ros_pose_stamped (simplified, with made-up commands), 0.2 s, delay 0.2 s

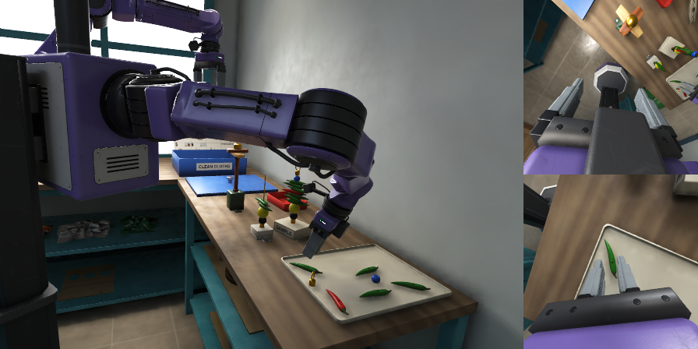R 409 -399 65, -1 37 -93, 100 3 0, 25. L 522 92 444, 0 0 -100, 0 -100 0, 94. Base. Camera -279 -709 426, 80 56 -23, 58 -81 6
right_pose: {position: {x: 0.4088, y: -0.3987, z: 0.0645}, orientation: {x: -0.683, y: -0.705, z: -0.133, w: 0.136}}
right_gripper: {position: 0.0252}
left_pose: {position: {x: 0.5223, y: 0.0921, z: 0.4438}, orientation: {x: -1.000, y: 0.000, z: 0.000, w: 0.000}}
left_gripper: {position: 0.0940}
base: {forward: 0.0000, left: 0.0000, turn_left: 0.000}

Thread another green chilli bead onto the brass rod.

right_pose: {position: {x: 0.4090, y: -0.3987, z: 0.0315}, orientation: {x: -0.683, y: -0.705, z: -0.133, w: 0.136}}
left_pose: {position: {x: 0.5231, y: 0.0921, z: 0.4436}, orientation: {x: -1.000, y: 0.000, z: 0.000, w: 0.000}}
